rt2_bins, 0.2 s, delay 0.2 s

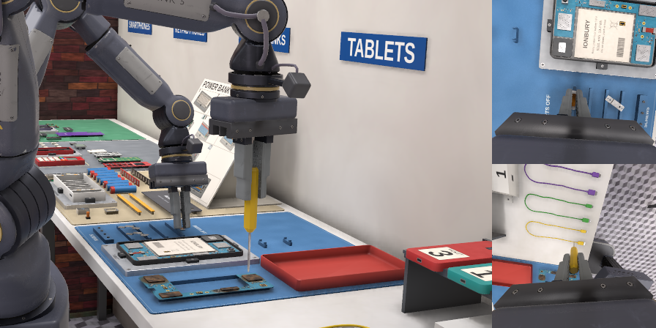R 348 -402 1075, 0 0 -100, -96 -27 0, 15. L 453 160 880, 0 -31 -95, -100 -2 0, 7. Base. Camera -86 -1355 1301, 40 90 -18, 92 -40 4

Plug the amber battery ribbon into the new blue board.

0 128 128 128 128 128 128 255 114 98 130 128 128 128 254 128 128 128
